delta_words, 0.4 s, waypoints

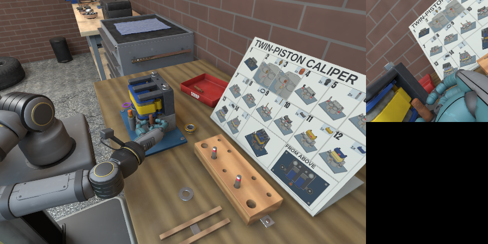R -104 365 479, -18 5 98, 98 0 18, 13, tips 14 22 91, 14 58 91, 5 37 62. Base. Camera 457, -2 62 79, 100 3 0

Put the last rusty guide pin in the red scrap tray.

R right 2 away 2 tipaway 0 open 1t500500500i500500500m500500500 B500500500
